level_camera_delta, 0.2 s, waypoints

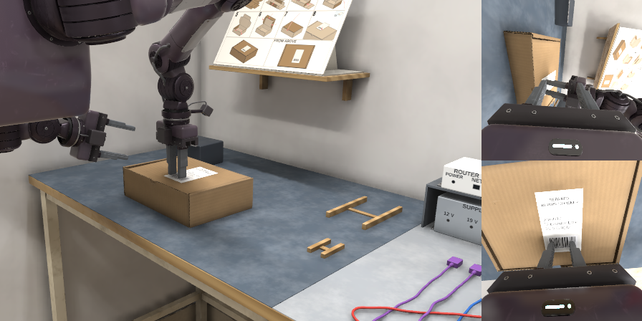R -151 344 1153, 0 100 0, 68 0 -73, 30. L -271 269 1137, 71 31 64, 23 -95 21, 60. Base. Camera 1239, 0 26 96, 100 -2 0

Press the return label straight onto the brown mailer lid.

R500508499 L500500500500500500501 B500500500
